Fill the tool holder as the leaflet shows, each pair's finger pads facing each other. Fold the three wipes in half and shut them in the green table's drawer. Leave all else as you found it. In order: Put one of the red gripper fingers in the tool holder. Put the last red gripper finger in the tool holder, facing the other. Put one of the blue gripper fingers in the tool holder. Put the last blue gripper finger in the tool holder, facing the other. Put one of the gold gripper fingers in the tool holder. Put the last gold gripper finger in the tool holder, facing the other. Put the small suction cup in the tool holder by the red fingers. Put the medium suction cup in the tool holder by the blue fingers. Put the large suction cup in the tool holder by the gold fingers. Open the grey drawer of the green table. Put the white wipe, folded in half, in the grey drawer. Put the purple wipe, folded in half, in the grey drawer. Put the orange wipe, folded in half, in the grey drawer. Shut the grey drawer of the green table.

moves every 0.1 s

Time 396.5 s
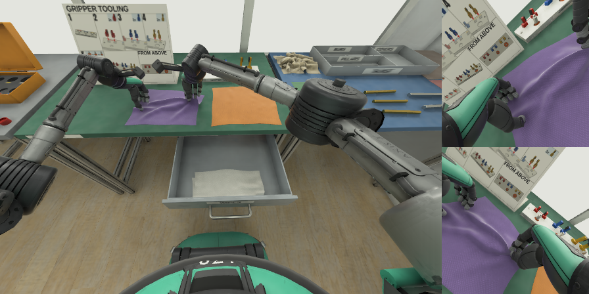C555 R467597377486599497477500597000t514544622i521554626m504553625r487548622l472550609e545546299 L419604376500600494498494400044t515483624i521425625m504423625r488423622l472421610e404568272 E497546

hold
Li500499500
L500498499
L500495499i500498500m499502500
L500492497
L500491494m500500501
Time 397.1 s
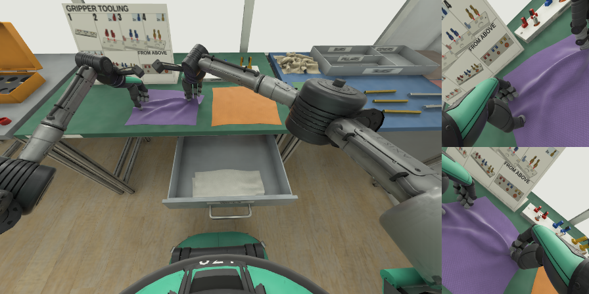C555 R467597377486599497477500597000t514544622i521554626m504553625r487548622l472550609e545546299 L419602375500600493498493400044t515483624i521424625m504424625r488423622l472421610e404567272 E497546

L500494490m500499500
L500496488
L500498487i500501500
L500498487
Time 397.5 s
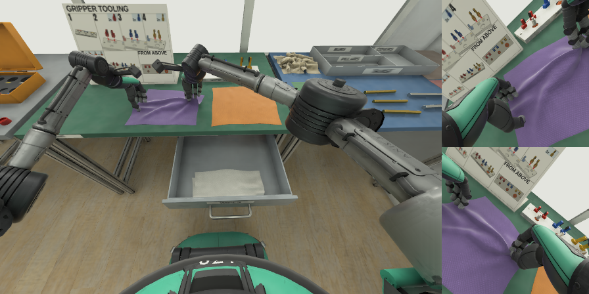C555 R467597377486599497477500597000t514544622i521554626m504553625r487548622l472550609e545546299 L419600370500600493498493400044t515483624i521423625m504424625r488423622l472421610e401569269 E497546

L501500487
L500501488
L500506493
L500510498
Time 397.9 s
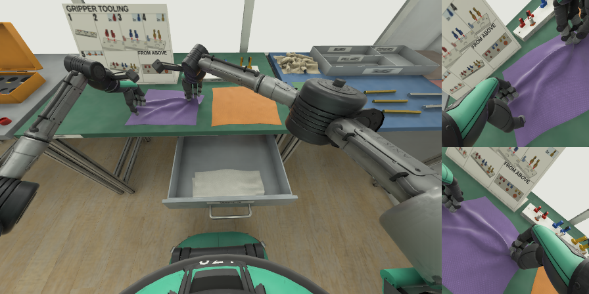C555 R467597377486599497477500597000t514544622i521554626m504553625r487548622l472550609e545546299 L419601366500600493498493400044t515483624i521424625m504424625r488423622l472421610e398570265 E497546

L500510500
L500507500
L500504500
L500503499i500499500
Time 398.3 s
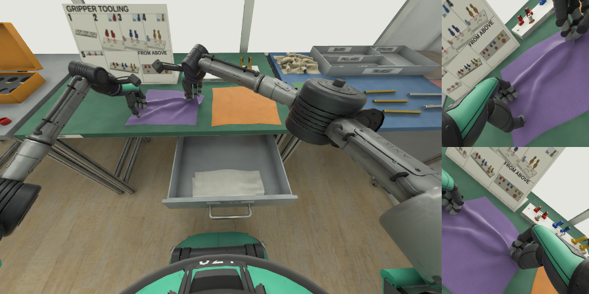C555 R467597377486599497477500597000t514544622i521554626m504553625r487548622l472550609e545546299 L419604366500600494498494400043t515483624i521425625m504424625r488423622l472421610e398571264 E497546

hold
Li500499500
R500500500 Li501498501m501500501
hold
L500503500m501499501
L501503502
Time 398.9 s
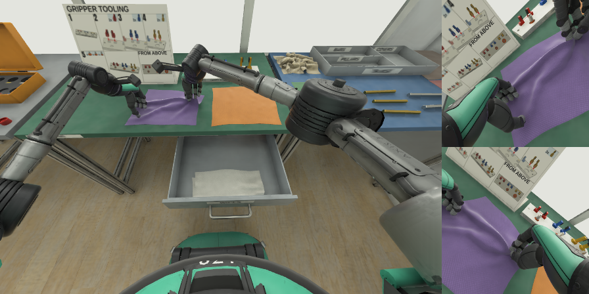C555 R467597377486599497477500597000t514544622i521554626m504553625r487548622l472550609e545546300 L419604366500600494498494400043t515483624i521425626m504424625r488423622l472421610e398571264 E497546

L501503503
L501503503i500496500
L501503503
L500503504i500494500
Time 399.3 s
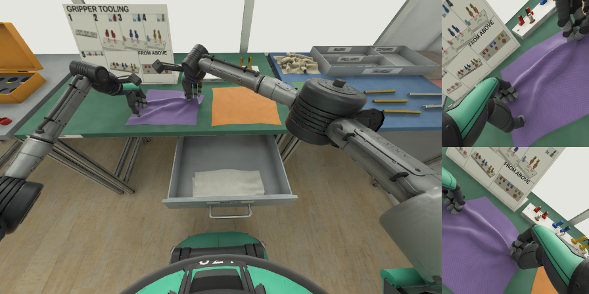C555 R467597377486599497477500597000t514544622i521554626m504553625r487548622l472550609e545546300 L419604368500600494498494400042t515483624i521427625m505426625r488423622l472421610e399571265 E497546

L500503504i500494501m500496501
L500503504i500493501
L500503504m499495501
L500503504
